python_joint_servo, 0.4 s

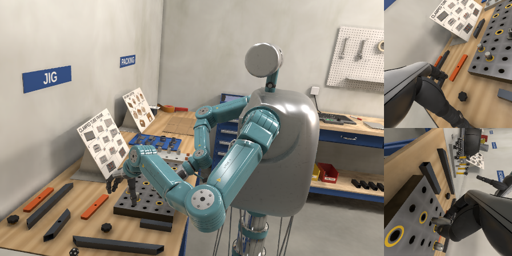R joints 70 4 -116 103 1 -65 38, 396 97 98, 69 -13 -71, 17 98 0, 9, tips 16 29 124, 16 63 125, 7 45 64. L joints 24 56 -26 113 51 -65 16, 462 300 168, 0 0 -100, -94 34 0, 96, tips 15 12 123, 21 -106 124, 4 -106 125. Torso joints 430. Base. Camera 11 1108 733, 25 -92 -30, -95 -29 10
right.servo_j([1.230, 0.069, -2.020, 1.790, 0.011, -1.130, 0.663])
right.gripper.move(0.009)
right.move_thumb(0.016, 0.029, 0.124)
right.move_index(0.016, 0.063, 0.125)
right.move_middle(0.007, 0.045, 0.064)
left.servo_j([0.421, 0.985, -0.456, 1.978, 0.892, -1.134, 0.273])
left.gripper.move(0.096)
left.move_thumb(0.015, 0.012, 0.123)
left.move_index(0.021, -0.106, 0.124)
left.move_middle(0.004, -0.106, 0.125)
torso.move(0.430)
base.move(0.000, 0.000, 0.000)

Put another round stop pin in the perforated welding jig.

right.servo_j([1.165, 0.073, -2.024, 1.728, -0.052, -1.087, 0.661])
right.gripper.move(0.000)
right.move_thumb(0.016, 0.039, 0.121)
right.move_index(0.017, 0.054, 0.123)
left.servo_j([0.418, 0.984, -0.457, 1.976, 0.890, -1.131, 0.272])
torso.move(0.431)
